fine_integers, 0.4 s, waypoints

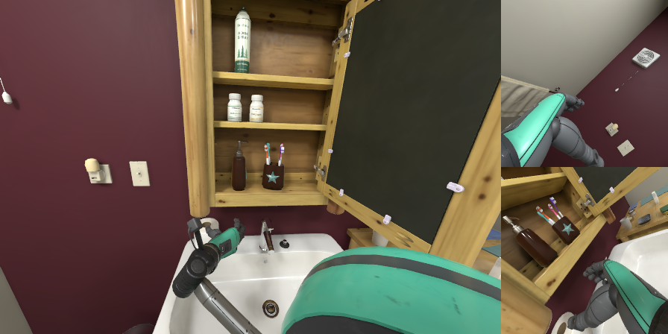R 456 -402 238, 83 -51 -23, -52 -86 3, 82, tips 15 -2 125, 21 95 126, 4 96 126, -13 96 121, -27 93 108. L 519 332 490, 46 -89 -8, -89 -45 -8, 96, tips 15 12 123, 21 -106 124, 4 -106 125, -13 -107 122, -28 -104 102. Camera 81 -72 593, 60 -75 -28, -77 -63 4
45606,-40159,23823,21411,-5715,16849,8223,1477,-177,12469,2069,9515,12587,432,9577,12556,-1261,9595,12136,-2666,9283,10776,51866,33160,49043,15949,-10668,15534,9600,1504,1195,12310,2111,-10563,12425,396,-10616,12531,-1256,-10692,12153,-2814,-10436,10223

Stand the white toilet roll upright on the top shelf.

50070,-39519,15414,21220,-5559,17534,8206,1484,-87,12468,2075,9568,12583,429,9558,12556,-1275,9625,12139,-2757,9564,10659,51907,33113,49040,15950,-10668,15531,9600,1502,1195,12310,2112,-10563,12425,396,-10616,12531,-1257,-10692,12153,-2815,-10436,10223
